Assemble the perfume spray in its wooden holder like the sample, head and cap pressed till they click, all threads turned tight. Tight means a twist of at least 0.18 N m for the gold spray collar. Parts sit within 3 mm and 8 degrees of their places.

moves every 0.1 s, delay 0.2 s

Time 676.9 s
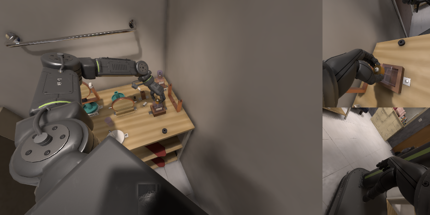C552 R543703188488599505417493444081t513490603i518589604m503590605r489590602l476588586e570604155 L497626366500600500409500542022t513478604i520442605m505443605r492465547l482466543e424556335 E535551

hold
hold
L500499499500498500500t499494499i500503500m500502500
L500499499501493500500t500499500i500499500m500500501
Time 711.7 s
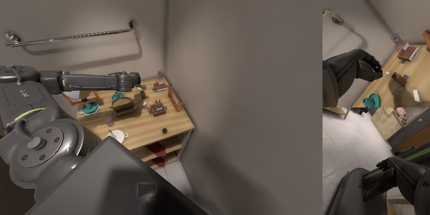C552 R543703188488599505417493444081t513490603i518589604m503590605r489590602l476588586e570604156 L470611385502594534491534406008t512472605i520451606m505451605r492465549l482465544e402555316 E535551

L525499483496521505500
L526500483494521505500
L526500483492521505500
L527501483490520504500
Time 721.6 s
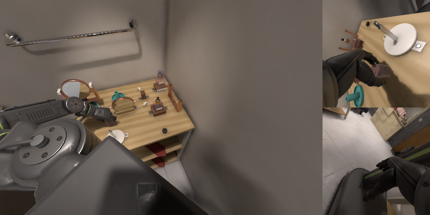C552 R543703188488599505417493444081t513490603i518589604m503590605r489590602l476588586e571604156 L428639340488596526401490492043t512489605i520433605m506433606r492466555l482467550e385557272 E535551

Lt500496500i500505500m500505500r500500501
Lt500500499i500505500m500500499
Lt500497499i500501499m500502499
Lt500491499i499503499m500504499r500500499l501500499
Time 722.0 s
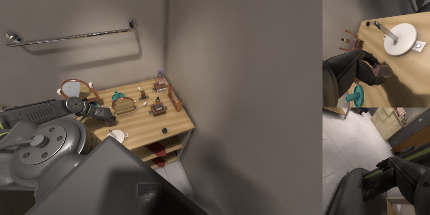C552 R543703188488599505417493444081t513490603i518589604m503590605r489590602l476588586e570604156 L428639340488596526401490492033t513485605i520439606m505439606r492466555l482467550e385557272 E535551

Lt501484497i499505498m500507498r500500497l501500498
Lt501484497i499507499m500508498
Li499508499l500500498
Lr500500498l500500498
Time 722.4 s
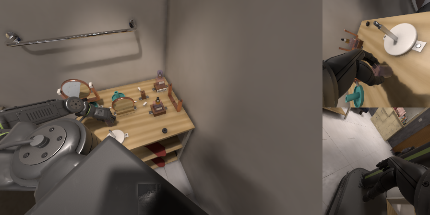C552 R543703188488599505417493444081t513490603i518589604m503590605r489590602l476588586e570604156 L428639340488596526401490492031t513483604i520439605m505440605r492466554l482467549e385557272 E535551

Lr500500498
Lt501485497r500500498l500500498
hold
Lr500500498l500500498
L501497500
L501487500500499500500
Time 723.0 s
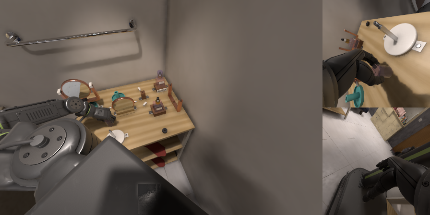C552 R543703188488599505417493444081t513490603i518589604m503590605r489590602l476588586e570604156 L428639340488596526401490492031t513483604i520440605m506440605r492466551l482467546e385557272 E535551

L502473500500498500500r500499498l500499498
L504457501500496500500
L508446502500495500500
L515440505500493500500e500481489
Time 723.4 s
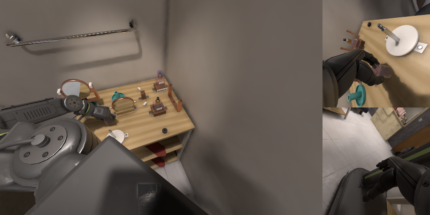C552 R543703188488599505417493444081t513490603i518589604m503590605r489590602l476588586e571604156 L428635340488596525401490491031t513483604i520440605m506440605r492466549l482467544e385555270 E535551

L523440508499491500500r499499499l500499499e500484497
L533445513499490499500
L542452516500489499500
L551462519500488499500
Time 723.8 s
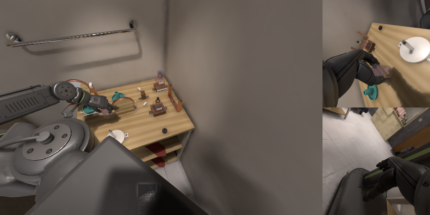C552 R543703188488599505417493444081t513490603i518589604m503590605r489590602l476588586e570604156 L432616342486596524402490483031t513483604i520440605m506440605r492465548l482466543e385549267 E535551

L557471521500488500500
L561481523500488500500e510502562
L563489523500488500500e516508568
L564495524501487499500e522514571
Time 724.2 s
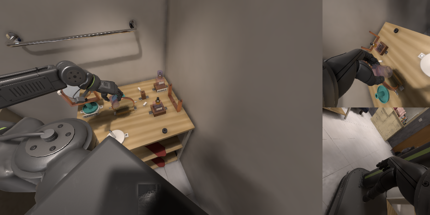C552 R543703188488599505417493444081t513490603i518589604m503590605r489590602l476588586e570604156 L446602347483596522405490471031t513483604i520440605m506440605r491465547l482465542e386545279 E535551

L564500523501488499500
L564502523501489500500
L563505523501490500500
L560508522501491500500
